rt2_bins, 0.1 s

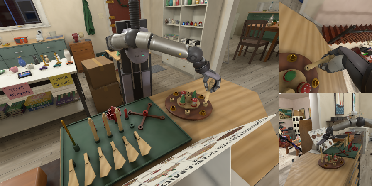R 551 242 125, -1 3 -100, 47 88 2, 7, tips 13 29 104, 17 52 106, 3 44 104, -11 43 102. Base. Camera 1015 -211 485, -82 17 -54, 25 97 -7

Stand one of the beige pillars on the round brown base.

0 128 127 127 131 127 128 255 128 128 128 128 128 128 128 128 128 128 128 128 128 128 128
